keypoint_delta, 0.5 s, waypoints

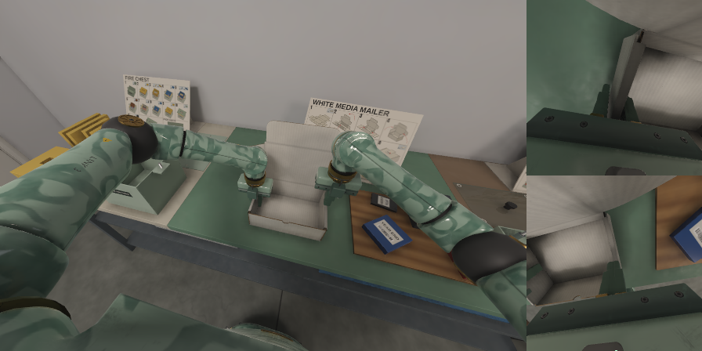R 204 455 331, 0 100 1, 97 1 -25, 0. L -26 543 390, 0 100 -1, 97 0 -24, 18. Base. Head 14 46. Camera 1424, 0 72 70, 100 0 0

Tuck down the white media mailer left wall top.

R500500501501501500501501500 L499475502505500497497500499 B500500500 E499500
